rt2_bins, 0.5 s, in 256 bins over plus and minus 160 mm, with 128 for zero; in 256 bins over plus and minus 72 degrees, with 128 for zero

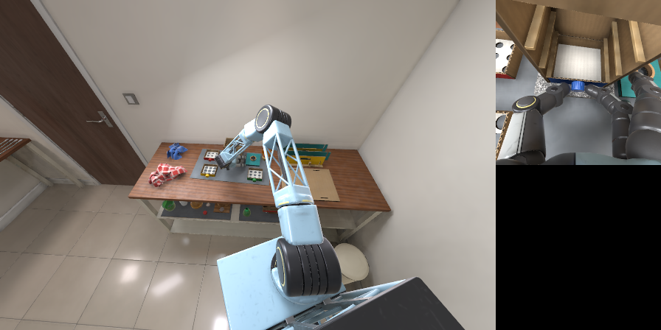R 904 2 830, 60 -34 -73, -41 -91 8, 27, tips 0 -27 175, 30 97 175, 0 23 178, -30 97 175. Camera 15 178 1780, 63 -22 -74, -32 -95 0

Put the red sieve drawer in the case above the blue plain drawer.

0 117 135 138 128 128 128 191 128 129 129 128 143 118 128 129 128 128 143 118
